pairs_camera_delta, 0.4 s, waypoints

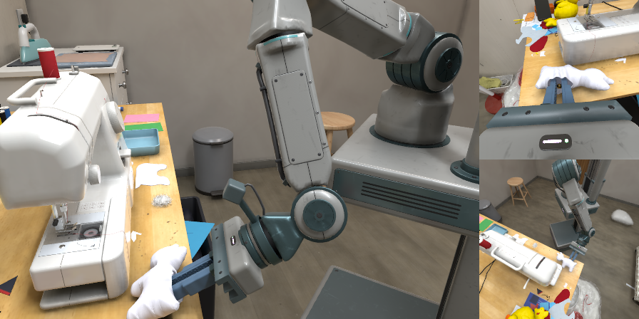R -89 179 514, -87 49 11, -12 -41 90, 9. Camera 405, 0 -91 -41

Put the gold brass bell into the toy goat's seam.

position x=-4 y=+2 z=+1 rotation rx=+0.0 ry=+0.0 rz=+0.0 grip=+15
